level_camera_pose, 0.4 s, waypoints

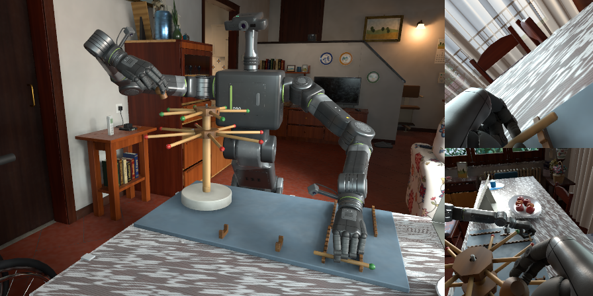R -200 67 1030, 52 76 38, 66 -8 -74, 29, tips 15 25 125, 24 70 125, 5 70 126, -10 43 56, -22 42 51. L 286 458 679, -13 94 -32, 36 35 86, 0, tips 18 -36 105, 19 -57 107, 7 -43 72, -10 -40 63, -21 -39 57. Base. Camera 476, 0 24 97, 100 -1 0
R450517508552576538566492426029t500500500i500500500m500500500r500500500l500500500 L572615420487594468536535586000t500500500i500500500m500500500r500500500l500500500 B500500500

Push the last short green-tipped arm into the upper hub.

R450517508552576538566492426015t501512497i499495498m500495499r500499500 L572612420t501496498i501504498m500500496r500500496l501500497
